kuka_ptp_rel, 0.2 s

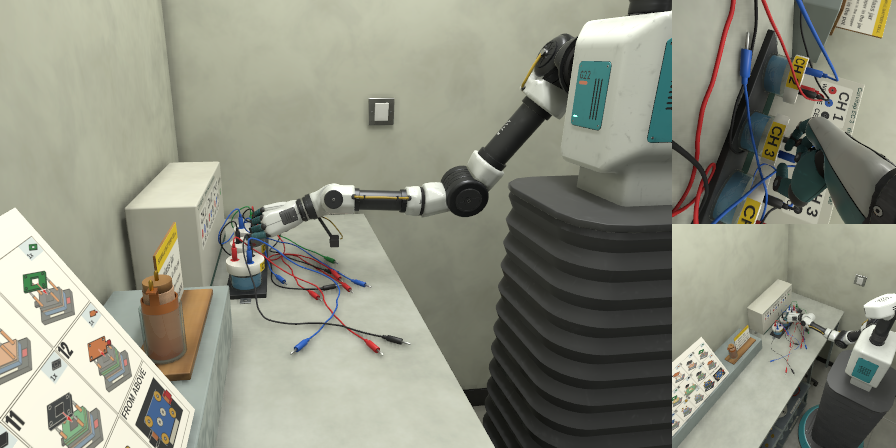R joints 25 14 66 27 -22 -89, 671 -385 85, 70 -57 -43, 64 77 3, 9, tips 16 32 108, 17 68 109, 7 44 65, -10 42 58, -22 41 52. Torso joints 452. Base. Camera 600 789 512, -11 -94 -33, -99 12 0

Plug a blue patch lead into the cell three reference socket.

PTP_REL {A1 -3.73, A2 -0.40, A3 9.02, A4 -6.33, A5 -4.68, A6 7.50}
GRIP(15.7)
SET_thumb({thumb_x -0.1, thumb_y -5.2, thumb_z -2.2})
SET_index({index_x -0.4, index_y 4.7, index_z -0.5})
SET_middle({middle_x 0.0, middle_y -0.3, middle_z 3.2})
SET_ring({ring_x -0.7, ring_y 0.6, ring_z 1.8})
SET_little({little_x 0.0, little_y -1.2, little_z 1.6})
